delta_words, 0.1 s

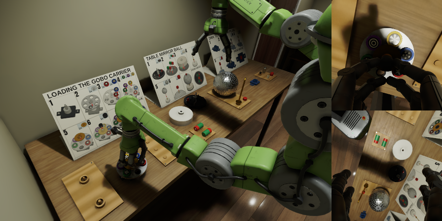R 201 330 832, -2 100 -1, -91 -1 41, 126, tips 18 -74 147, 18 74 147, -18 74 147, -18 -74 147. L -109 625 496, 0 100 0, 50 0 87, 20, tips 18 17 146, 18 -18 146, -18 -8 142, -18 7 142. Base. Camera 699, 1 61 79, 100 -2 0

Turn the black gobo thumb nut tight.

R right 0 L left 4 up 1 near 6 cw 22 close 15t500491497i500513495m500501499r500499500 B500500500
